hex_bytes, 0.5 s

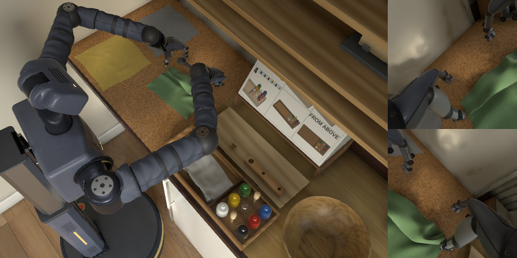R 69 1289 954, -2 100 -3, 63 4 77, 83, tips 15 -3 125, 24 96 126, 6 95 125, -10 40 66, -21 39 60. L -80 1292 1098, -2 100 -1, -83 -3 -55, 83, tips 15 1 125, 24 -95 126, 6 -98 125, -10 -40 66, -21 -39 59. Base. Camera 1332, 0 87 50, 100 0 0

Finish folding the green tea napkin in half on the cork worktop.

85175C7B47E58117664E48028888047FD7A07FD7FF7977FD8008008008008008008318847C581A80F81E4AA7F57A88017FE8618017FF872805800800800800800800800800800
